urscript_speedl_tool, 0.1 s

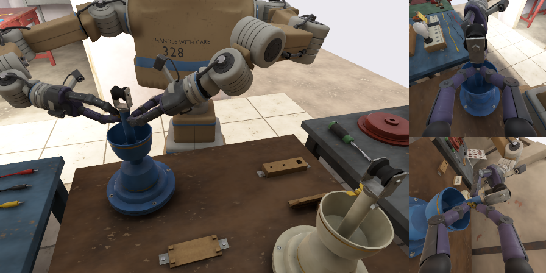R -202 271 441, 97 14 -20, 3 -88 -47, 12, tips 0 -24 146, 0 5 145. L -154 277 436, -86 49 13, 16 1 99, 5, tips 0 11 146, 0 -11 146. Base. Camera 1263, 0 61 80, 100 -1 0

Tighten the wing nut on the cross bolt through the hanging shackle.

speedl(in_tool([-0.018, -0.001, 0.002, 0.00, 0.02, 2.20]), a=5) # right
rq_move(255) # right
set_thumb([0.000, 0.000, 0.000]) # right
set_index([0.000, 0.000, 0.000]) # right
speedl(in_tool([0.000, 0.000, 0.000, 0.00, 0.00, 0.00]), a=5) # left
rq_move(255) # left
set_thumb([0.000, 0.000, 0.000]) # left
set_index([0.000, 0.000, 0.000]) # left
set_base([0.000, 0.000, 0.00])
